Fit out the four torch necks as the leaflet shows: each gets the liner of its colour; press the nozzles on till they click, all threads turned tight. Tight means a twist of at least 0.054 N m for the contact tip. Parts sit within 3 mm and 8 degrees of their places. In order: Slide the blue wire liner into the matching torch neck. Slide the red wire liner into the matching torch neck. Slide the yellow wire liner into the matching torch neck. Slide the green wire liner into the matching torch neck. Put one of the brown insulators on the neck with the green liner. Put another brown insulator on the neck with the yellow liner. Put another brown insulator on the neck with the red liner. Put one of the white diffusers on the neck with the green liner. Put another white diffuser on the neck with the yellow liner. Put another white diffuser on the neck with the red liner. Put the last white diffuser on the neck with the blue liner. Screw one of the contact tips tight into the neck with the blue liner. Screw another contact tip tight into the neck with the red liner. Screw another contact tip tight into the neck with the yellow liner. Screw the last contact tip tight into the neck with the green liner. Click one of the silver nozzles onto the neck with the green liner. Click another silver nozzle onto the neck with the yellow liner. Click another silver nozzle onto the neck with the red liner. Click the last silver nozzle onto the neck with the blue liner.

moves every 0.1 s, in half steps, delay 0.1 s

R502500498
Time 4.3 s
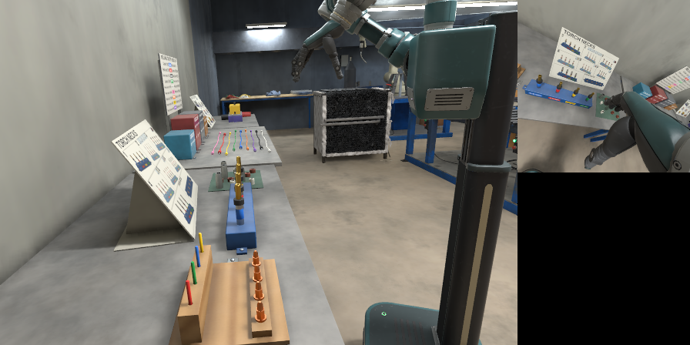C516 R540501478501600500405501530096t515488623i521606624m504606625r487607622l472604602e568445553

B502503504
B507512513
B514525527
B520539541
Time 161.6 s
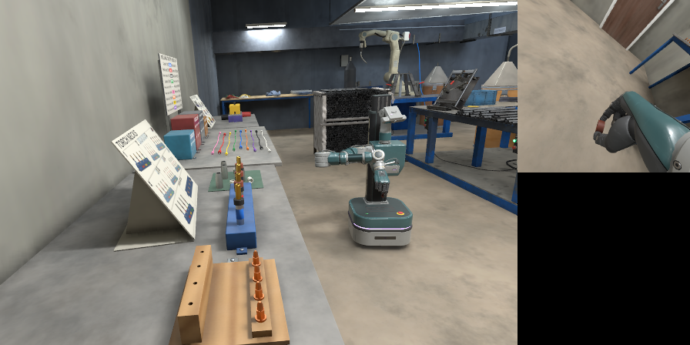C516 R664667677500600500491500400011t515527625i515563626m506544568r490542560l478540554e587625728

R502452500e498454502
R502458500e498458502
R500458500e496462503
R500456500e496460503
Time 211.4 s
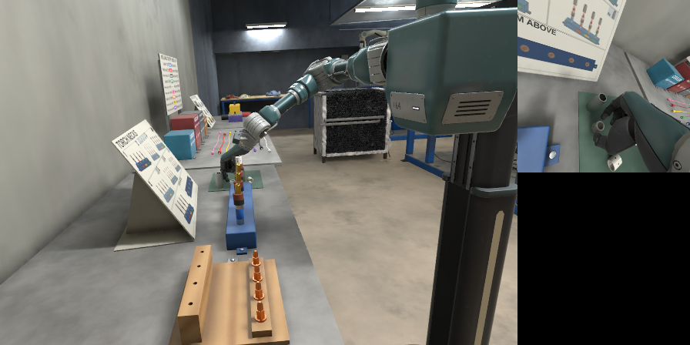C516 R471589529500600500412500547016t515525624i516569626m506543574r490540566l479539560e558500552

R502502498
hold
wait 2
Rt500502501i499497500
Rt500504500i499495500
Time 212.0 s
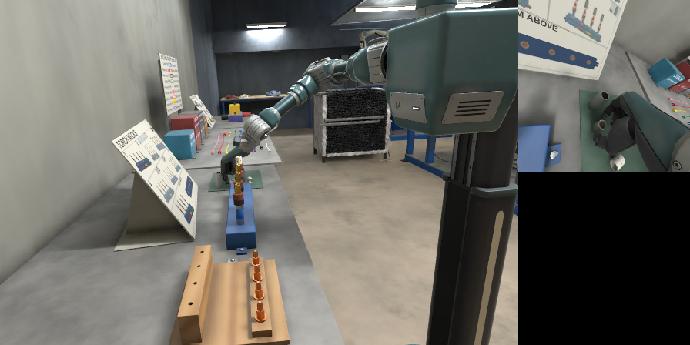C516 R471590529500600500412500547016t515525624i516569626m506543574r490540566l479539560e557500552

Rt500505500i500494500
Rt500505500i500494500
Rt500504500i501494500
Rt500504500i501493500
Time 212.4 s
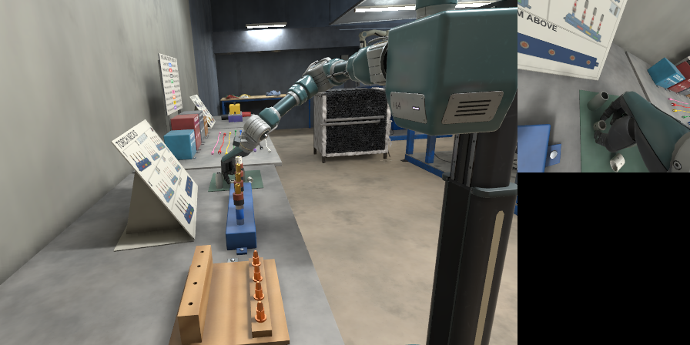C516 R471590529500600500412500547009t515530624i515563626m506543574r490540566l479539560e557500552

Rt500503499i500495498l500500499
Rt501505498i501494497m500500497r500501498l500500498
R502498498i501495498r500500497l500500497
R502486498i501496499m500500497r500500497
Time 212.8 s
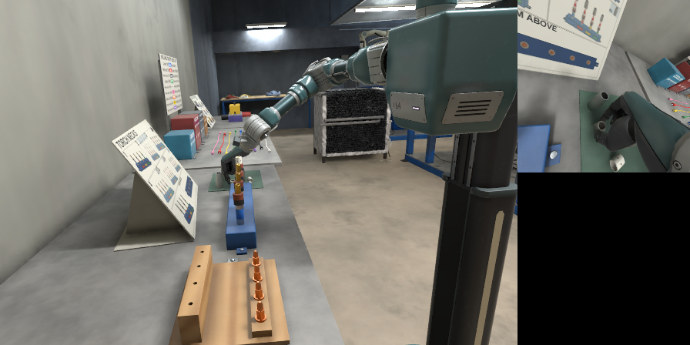C516 R471590529500600500412500547007t515530625i516560625m506544574r490540565l479539559e557500552

R502468498t500505499m500500497r500500497l501500498
R503440496500494500500
R503416494500490500500t500505499m500500497r500501498l500501498
R503394490500484500500
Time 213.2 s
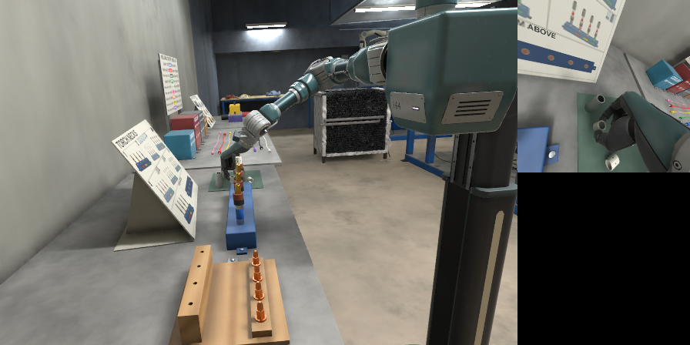C516 R471584529500600500411500546007t515530624i516561626m506544570r490540562l479539556e560499553

R507384481500480500500
R509382467500476500500
R511388449500476500500
R516404427500474500500
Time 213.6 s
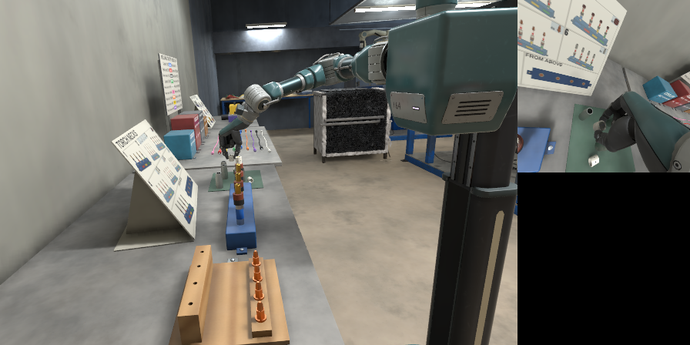C516 R472562526500600500406500534007t515530624i516561626m506544568r491541560l479540555e568496555

R520424410500472500500
R524450394500472500500
R526470384500472500500
R526488380500474498500
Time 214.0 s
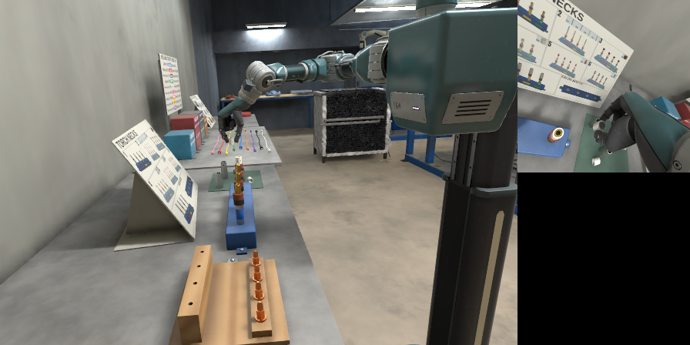C516 R475547509500600500401500516007t515530624i516561626m506544568r491541560l479540555e567494555

R526498380500476498500
R526504382500480500500
R525508390500482500500
R520514414500488500500
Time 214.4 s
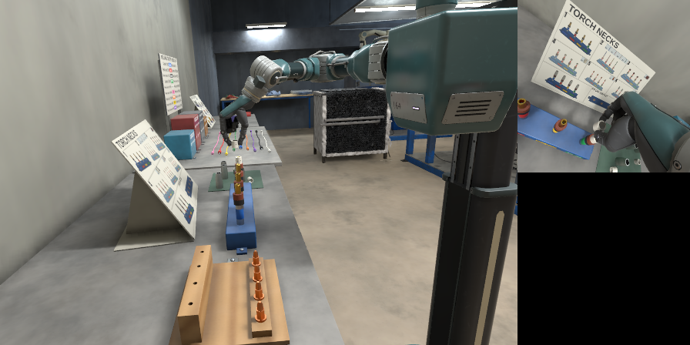C516 R480545486500600500400500500007t515530624i516561626m506544568r491541560l479540555e556494551

R514518441498492500500
R508516471498496500500
R506512489
Re498480498
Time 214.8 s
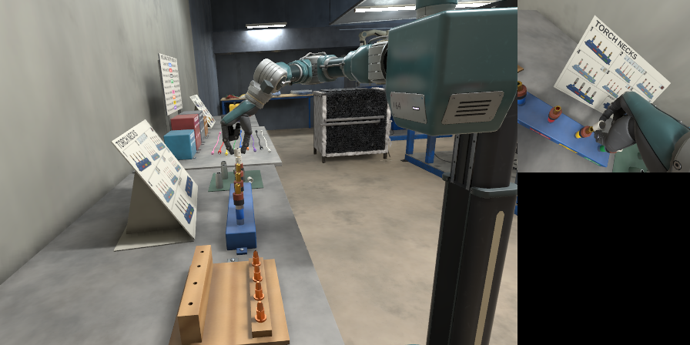C516 R483549473500600500400500493007t515530624i516561626m506544568r491541560l479540555e548495548

R502502498
hold
Rt502505499i500496499r499501499
hold
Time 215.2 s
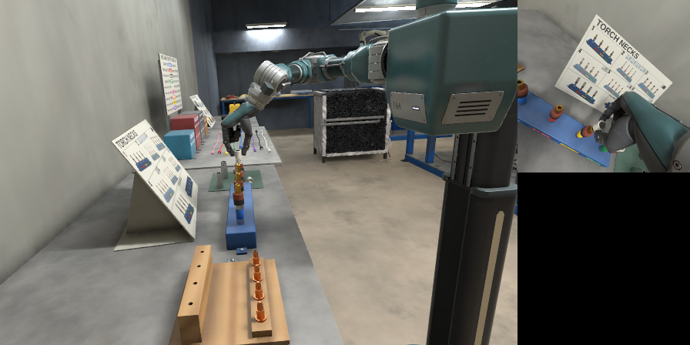C516 R483550473500600499400500493007t515530624i516561626m506544568r491541560l479540555e548495548

hold
hold
hold
hold
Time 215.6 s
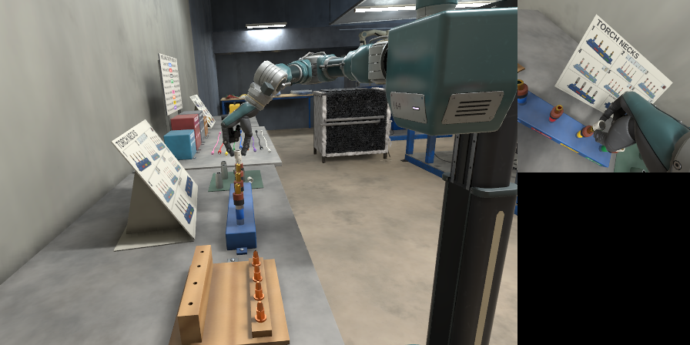C516 R483550473500600499400500493007t517530624i515561626m506544568r490542560l478540555e548495548

R500504500t499505499
R500508500
R500514500502500500500
R502518500
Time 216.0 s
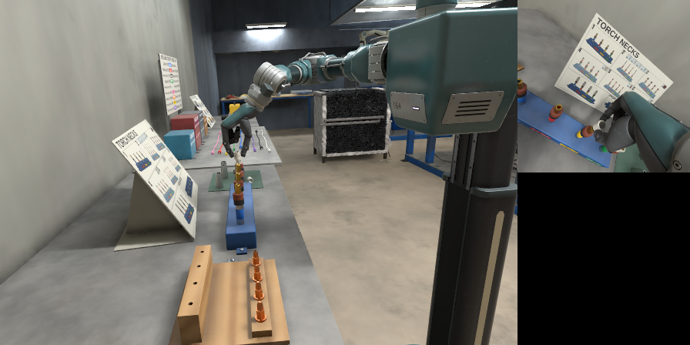C516 R483551473500600499400500493007t516531624i515561626m506544568r490542560l478540555e548495548

R502520498
R502518498500500502500e500488502
R502520498
R502524498
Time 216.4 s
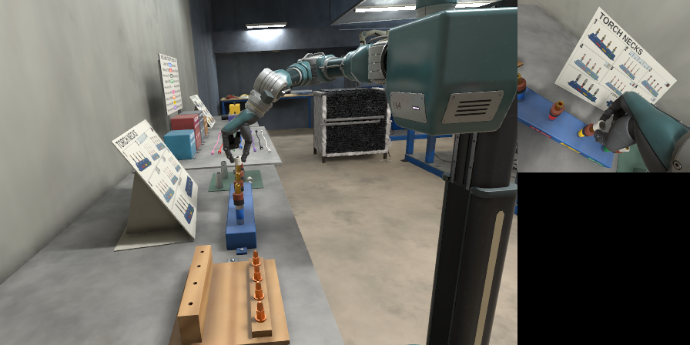C516 R482555473500600500400500493007t516531624i515561626m506544568r490542560l478540555e547495547

R502526498
R502520498
R502510498
R502506498
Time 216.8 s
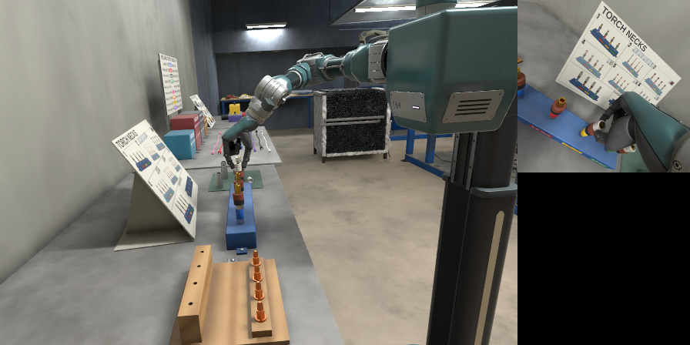C516 R482559473500600500400500493007t516531624i515561626m506544568r490542560l478540555e547496547

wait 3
R502500498t500502499i500497499
Rt499500500i500499500
Rt500499500i500501500
R502498498t500499500i500502500
Rt500498500i499503500
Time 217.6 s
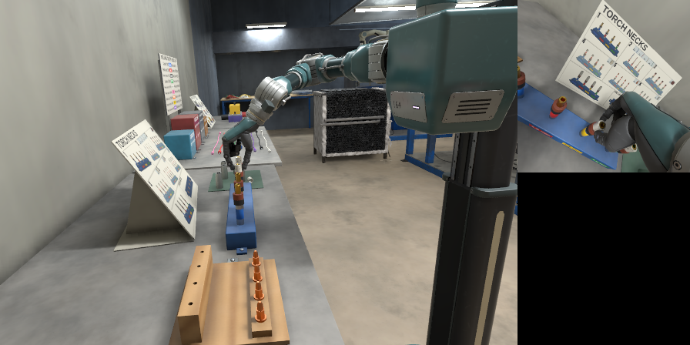C516 R482560473500600500400500493009t515529624i515562626m506544568r490542560l478540555e547496547

R502494498t500497500i499503500
R502484498t500495500i500506500m500500502r500500502l500500502
R502474500t500497500r500498503
R500468512500502500500m500500502r500498503l500500503
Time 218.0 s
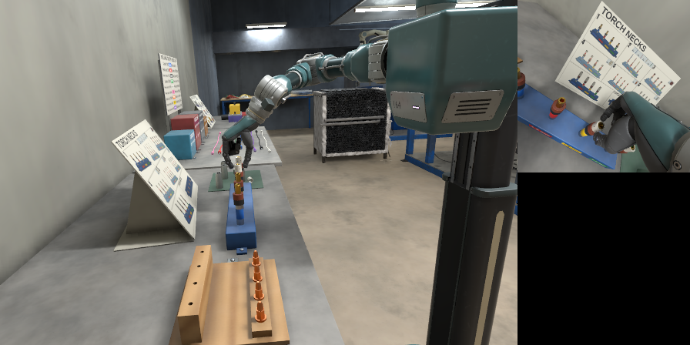C516 R482558473500600500400500493015t515525624i515567626m506544569r490541561l478540556e547496547

R498468530500506500500m500500502r500499503
R494474562500512500500m500500502
R490482587500518500500m500500502r500500502l500500501
R487490609500524500500m500500502r500500502
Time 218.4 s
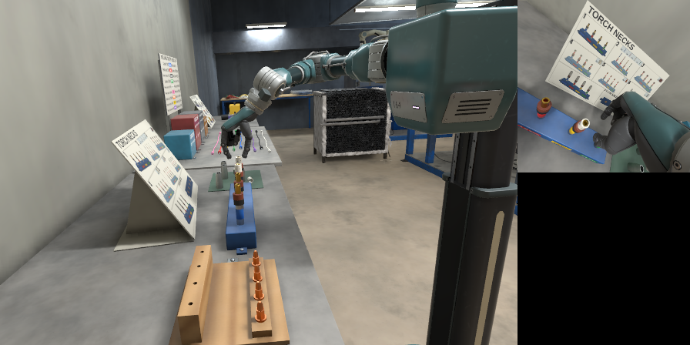C516 R481553482500600500400500498017t515524624i515569626m506544571r490540564l478540558e552494550

R486496615500528500500m500500502
R488502619500532500500m500500502l501499501
R488506619502534500500
R486512619502536500500
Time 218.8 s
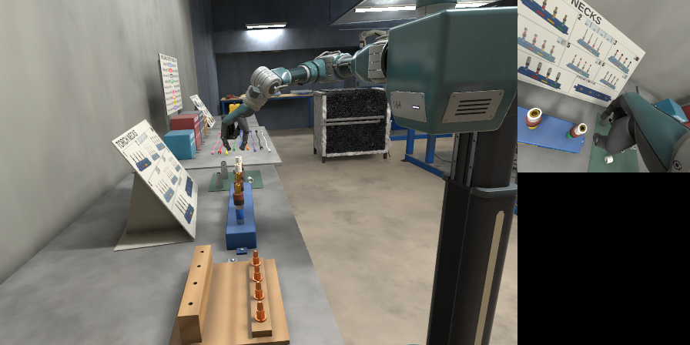C516 R478552506500600499402500518017t515524624i515569626m506544574r490540566l478539559e565494554

R486518615500536500500
R486524615500538500500
R488530615502538500500
R487534613502536500500
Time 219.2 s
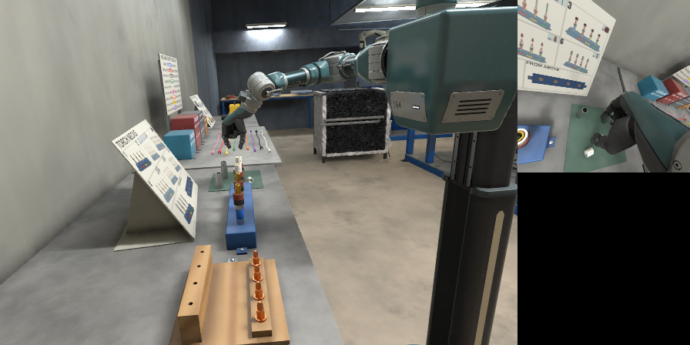C516 R475557529500600500410501543017t515524624i515569626m506544574r490540566l479539559e571495555

R487538611500534500500
R487542611500532500500
R488546607502530502500
R491546598502524502500
